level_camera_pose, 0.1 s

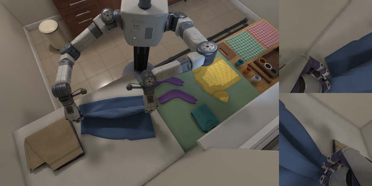R -349 833 172, -1 100 3, 23 3 -97, 0, tips 18 43 122, 23 59 126, 4 58 125, -12 52 122, -28 53 109. L 66 781 216, -1 100 4, -23 -4 97, 0, tips 18 -46 122, 23 -60 126, 4 -54 124, -12 -51 121, -28 -53 109. Base. Camera 914, 3 93 37, 100 -3 0
R413708293499600503523503403000t500500500i500500500m500500500r500500500l500500500 L516695304499600504477496597000t500500500i500500500m500500500r500500500l500500500 B500500500

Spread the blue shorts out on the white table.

R413709292499600503523503403000t500524487i497482493m500493497 L517697302499600503477497597000t501477488i497519492m501506497
